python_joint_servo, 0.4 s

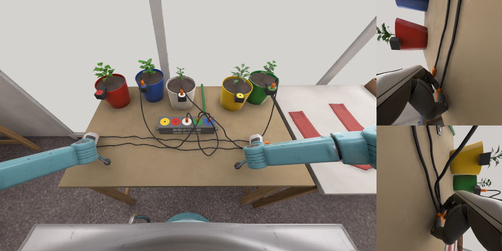R joints 72 44 -119 107 11 -90 83, 429 -337 2, -2 -64 -77, 100 -4 1, 3, tips 17 35 107, 18 64 108, 6 43 74. L joints 42 62 -78 100 0 -73 61, 437 466 1, -5 64 -77, -100 -8 0, 3, tips 18 -33 105, 18 -60 107, 6 -43 73. Torso joints 327. Base. Head 0 54. Camera 134 0 593, 59 0 -81, 0 -100 0
right.servo_j([1.248, 0.761, -2.078, 1.863, 0.192, -1.571, 1.442])
right.gripper.move(0.003)
right.move_thumb(0.017, 0.035, 0.107)
right.move_index(0.018, 0.064, 0.108)
right.move_middle(0.006, 0.043, 0.074)
left.servo_j([0.729, 1.077, -1.360, 1.752, -0.002, -1.268, 1.057])
left.gripper.move(0.003)
left.move_thumb(0.018, -0.033, 0.105)
left.move_index(0.018, -0.060, 0.107)
left.move_middle(0.006, -0.043, 0.073)
torso.move(0.327)
base.move(0.000, 0.000, 0.000)
head.move(0.000, 0.941)

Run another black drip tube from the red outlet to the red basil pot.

right.servo_j([1.247, 0.760, -2.079, 1.859, 0.200, -1.566, 1.436])
right.gripper.move(0.000)
right.move_thumb(0.018, 0.044, 0.101)
right.move_index(0.020, 0.052, 0.102)
right.move_middle(0.006, 0.043, 0.071)
left.servo_j([0.729, 1.076, -1.361, 1.751, 0.000, -1.267, 1.056])
left.gripper.move(0.000)
left.move_thumb(0.020, -0.048, 0.098)
left.move_index(0.021, -0.046, 0.100)
left.move_middle(0.006, -0.043, 0.068)
